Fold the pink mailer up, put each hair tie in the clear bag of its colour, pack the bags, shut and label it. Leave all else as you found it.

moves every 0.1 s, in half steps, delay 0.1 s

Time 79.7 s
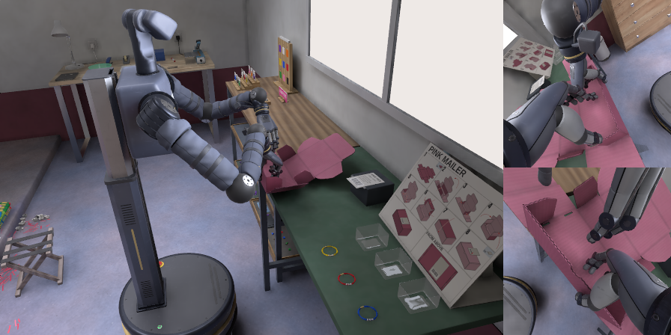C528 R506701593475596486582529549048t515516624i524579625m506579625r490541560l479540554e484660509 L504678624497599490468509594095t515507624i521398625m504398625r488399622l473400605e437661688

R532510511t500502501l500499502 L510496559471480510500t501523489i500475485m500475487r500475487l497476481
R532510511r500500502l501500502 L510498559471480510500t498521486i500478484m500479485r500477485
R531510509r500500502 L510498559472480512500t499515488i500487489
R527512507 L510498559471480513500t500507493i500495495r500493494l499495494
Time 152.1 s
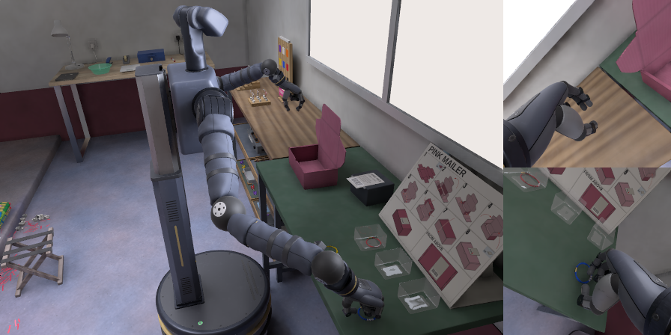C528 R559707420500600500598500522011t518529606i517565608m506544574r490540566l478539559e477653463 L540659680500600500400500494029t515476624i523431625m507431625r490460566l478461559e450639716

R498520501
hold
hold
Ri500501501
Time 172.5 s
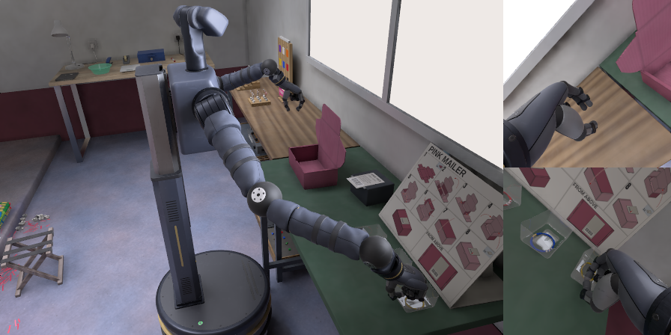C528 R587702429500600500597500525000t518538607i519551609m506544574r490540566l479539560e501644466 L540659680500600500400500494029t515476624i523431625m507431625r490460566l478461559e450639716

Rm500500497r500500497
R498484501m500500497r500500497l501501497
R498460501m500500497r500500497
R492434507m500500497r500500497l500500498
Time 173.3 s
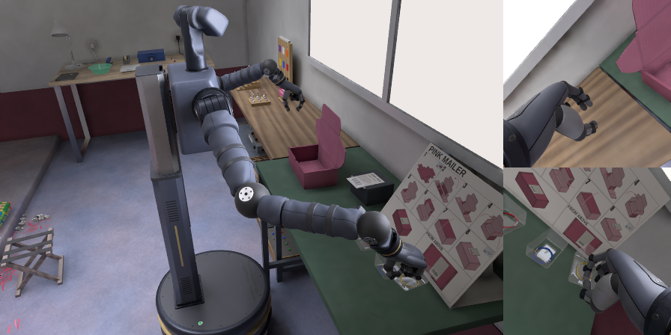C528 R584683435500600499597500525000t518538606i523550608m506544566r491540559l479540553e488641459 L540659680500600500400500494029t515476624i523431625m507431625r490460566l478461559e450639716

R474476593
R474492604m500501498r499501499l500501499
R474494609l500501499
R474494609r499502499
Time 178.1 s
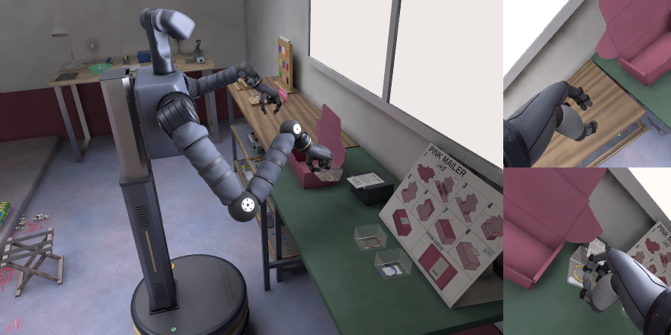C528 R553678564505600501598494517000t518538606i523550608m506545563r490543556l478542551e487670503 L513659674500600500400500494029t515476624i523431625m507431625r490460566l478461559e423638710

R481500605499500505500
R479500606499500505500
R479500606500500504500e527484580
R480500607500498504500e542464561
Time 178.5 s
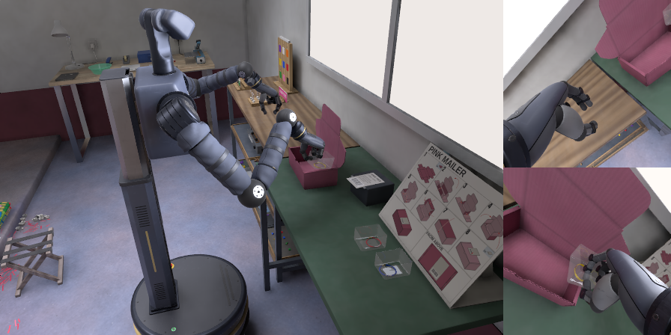C528 R549678587501600500599499517000t518538606i523550608m506545563r490543556l478542551e493669522 L513659674500600500400500494029t515476624i523431625m507431625r490460566l478461559e423638710

R479502606500500507500e550450556
R480502603500500507500e537454566
R483504599500500507500e514468578
R484508594500500507500e500478582
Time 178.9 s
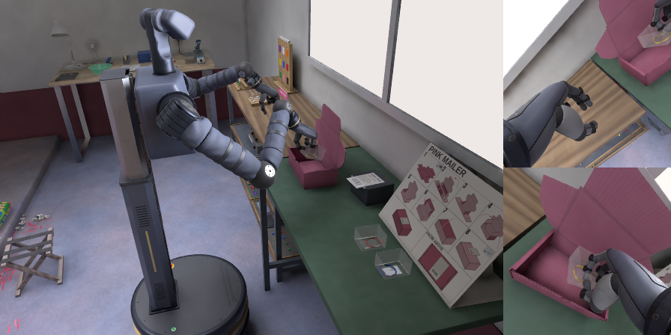C528 R545679610497600499598504517000t518538606i523550608m506545563r490543556l478542551e501660537 L513659674500600500400500494029t515476624i523431625m507431625r490460566l478461559e423638710

R490526569499500510500e498484559
R497546542498500515500e507480531
R504560519499500517500e514478508
R507562508499500514500e509488499
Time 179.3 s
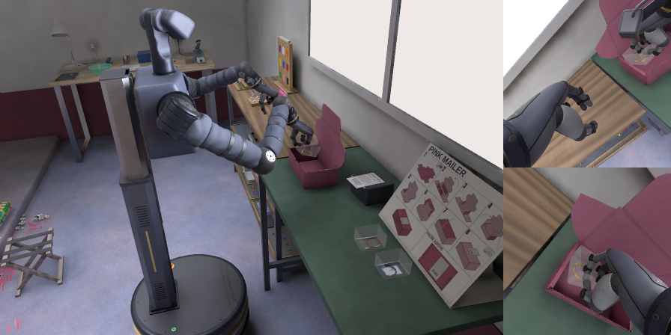C528 R543686624487599497598513517000t518539606i523550608m506545563r490543556l478542551e502655546 L513659674500600500400500494029t515476624i523431625m507431625r490460566l478461559e423638710

R507558503499500510500e498500501
R503550505500500507500e499500503
R502542508e505494501
R502532508e507490500
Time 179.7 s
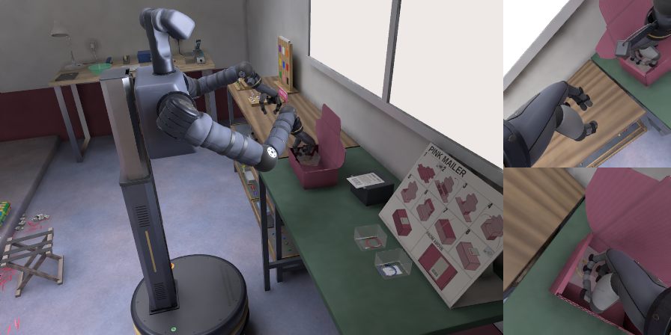C528 R544699625480598496596521517000t518539606i523550608m506545563r490543556l478542551e503654546 L513659674500600500400500494029t515476624i523431625m507431625r490460566l478461559e423638710

R502516503e504492500
hold
hold
hold
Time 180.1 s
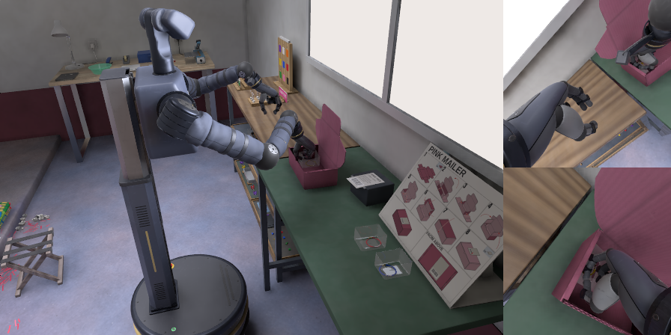C528 R545701626480598497596520517000t518539606i523550608m506545563r490543556l478542551e504653546 L513659674500600500400500494029t515476624i523431625m507431625r490460566l478461559e422638710

hold
Rt500505497i498495496m500500501r500500501l500500501
Rt500500499i497501498m500499505r500499504
Rt500494500i496511500m500500506r500498508l501499504
Rt500492501i497513500m500498508r500499506l501498505
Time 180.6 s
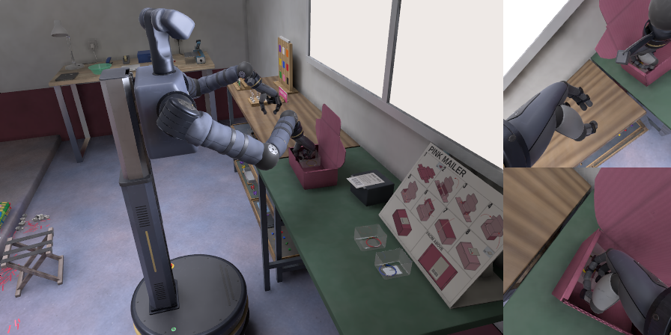C528 R545701626480598497596520517000t518537605i520553607m506544566r490541560l478542553e504653546 L513659674500600500400500494029t515476624i523431625m507431625r490460566l478461559e422638710

Rt500492501i498512501m500499509
Rt500496501i499505501m500499506r500500502
Rm500500505r500500502l500500502
Rm500501503
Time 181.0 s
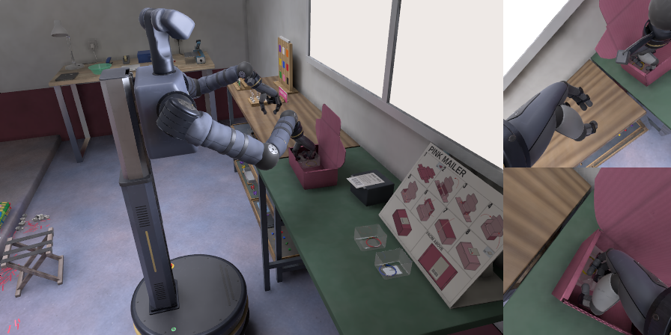C528 R545701626480598497596521517008t518530607i518564608m506543575r490541564l479540557e504653546 L513659674500600500400500494029t515476624i523431625m507431625r490460566l478461559e422638710

R500480500r500500502l500500502
R500444500r500499501
R500418500m500500499
R501412497m500500498
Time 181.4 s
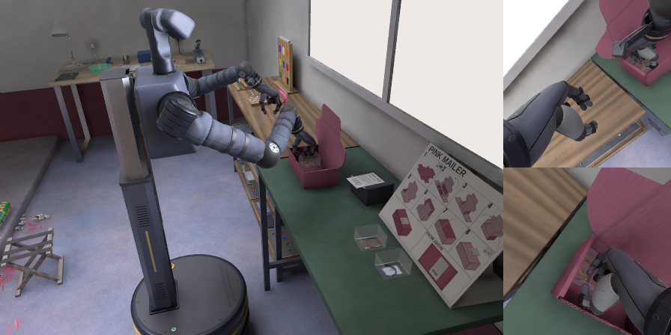C528 R545691626480598497596520517009t518530607i518564608m506544577r490540566l478540559e506650546 L513659674500600500400500494029t515476624i523431625m507431625r490460566l478461559e422638710

R502420480500500496500l501499501
R507434454503500486500
R513456425505500481500e520502420
R518478405503498482500e513508401
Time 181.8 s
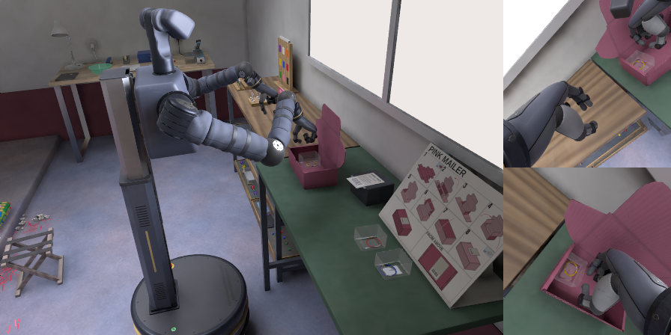C528 R546676617489599499598511517008t518530607i518564608m506544575r490540566l479539560e510648537 L513659674500600500400500494029t515476624i523431625m507431625r490460566l478461559e422638710

R520496397501498486500e503512396
R523508398501500490500e494512396
R524514397502500492500e488510398
R524516397501500495500e480506397
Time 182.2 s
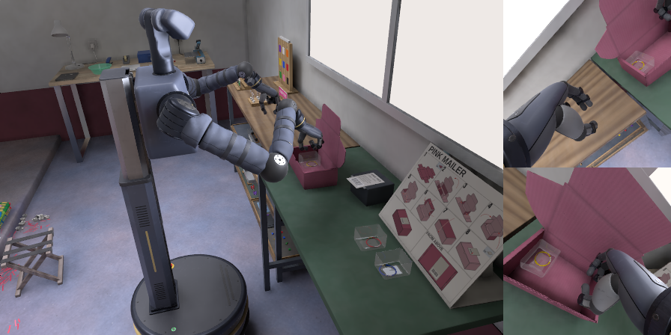C528 R551677594498600500598502518008t518530607i518564608m506544575r490540566l479539560e508650514 L513659674500600500400500494029t515476624i523431625m507431625r490460566l478461559e422638710

R525514394501500495500e477500400
R525514394500500493500e471496401
R524514397500500493500e466492404
R524514397501500495500e463484408
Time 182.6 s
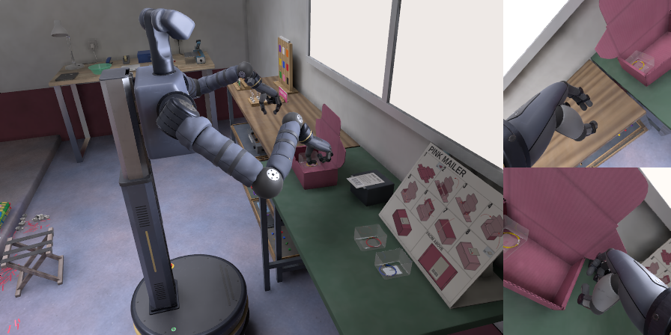C528 R556680571504600500598496518008t518530607i518564608m506544575r490540566l479539560e502649492 L513659674500600500400500494029t515476624i523431625m507431625r490460566l478461559e422638710

R524510397502500496500
R525508394501500497500
R525506394
R526504396500498500500
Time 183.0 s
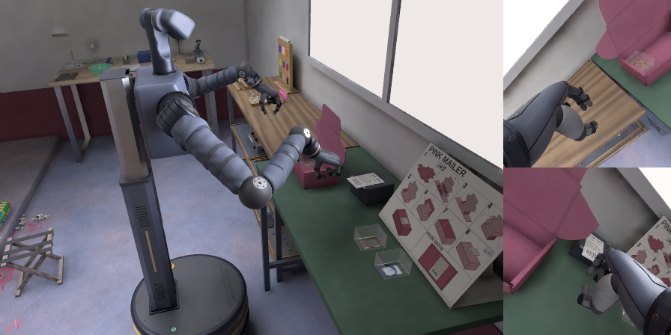C528 R562682548506600501598494518008t518530607i518564608m506544575r490540566l479539560e492644474 L513659674500600500400500494029t515476624i523431625m507431625r490460566l478461559e422638710

R526502396
R525500394499498503500
R525500394
R526500396499500503500e470454457
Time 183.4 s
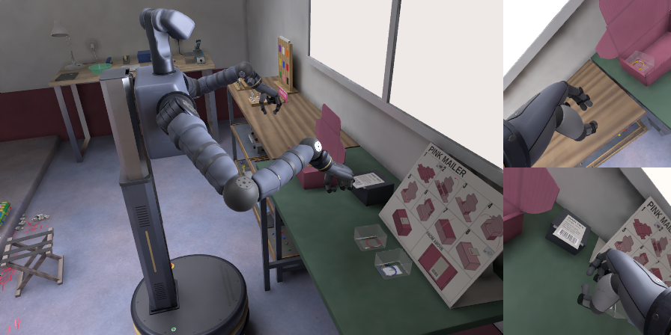C528 R567683524504600501598495520008t518530607i518564608m506544575r490540566l479539560e484636461 L513659674500600500400500494029t515476624i523431625m507431625r490460566l478461559e422638710

R526500396499500503500
R526500396499498503500
R523502395
R525500394498498501500
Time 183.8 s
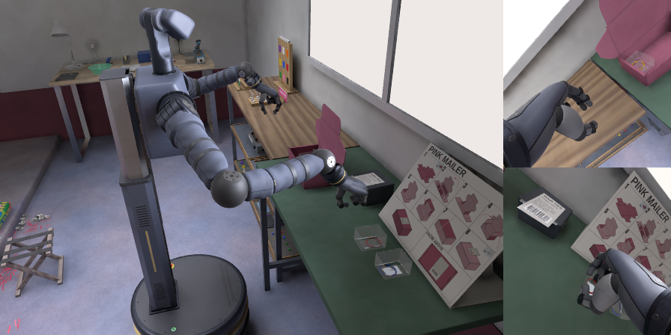C528 R572683501502600501598497521008t518530607i518564608m506544575r490540566l479539560e478627455 L513659674500600500400500494029t515476624i523431625m507431625r490460566l478461559e422638710

R525500394499498503500
R524500397
R526504396498498501500
R526510396
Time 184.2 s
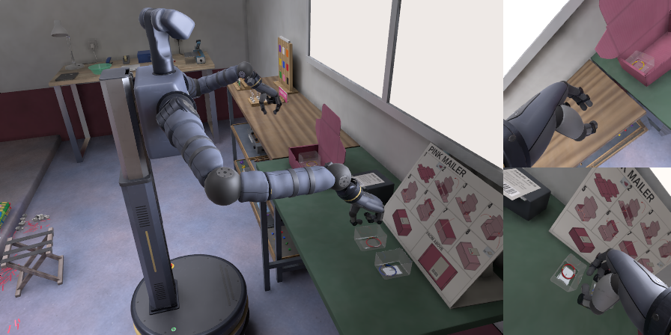C528 R577683478501600501598499522008t518530607i518564608m506544575r490540566l479539560e476625453 L513659674500600500400500494029t515476624i523431625m507431625r490460566l478461559e422638710

R527520402498496501500
R530532405498494501500
R523532430498494501500
R510518466
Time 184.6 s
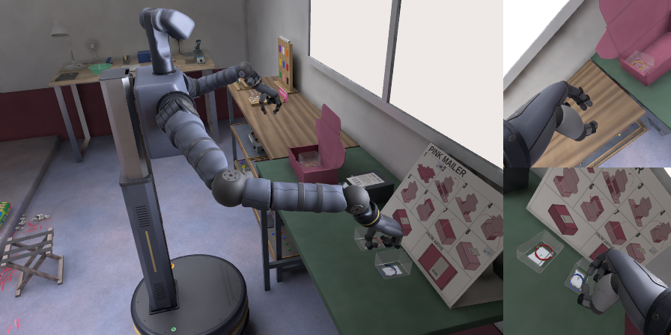C528 R583689458500600501597500525008t518530607i518564608m506544575r490540566l479539560e482630458 L513659674500600500400500494029t515476624i523431625m507431625r490460566l478461559e422638710

hold
hold
hold
hold
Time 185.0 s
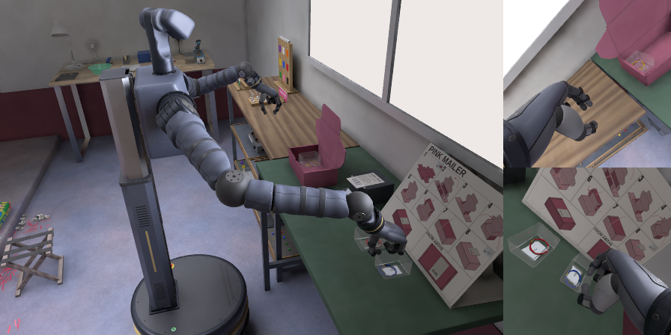C528 R582689457500600500597500525008t518530607i518564608m506544575r490540566l479539560e482630458 L513659674500600500400500494029t515476624i523431625m507431625r490460566l478461559e422638710

R500532500
R497560499
R496562500
R499544498
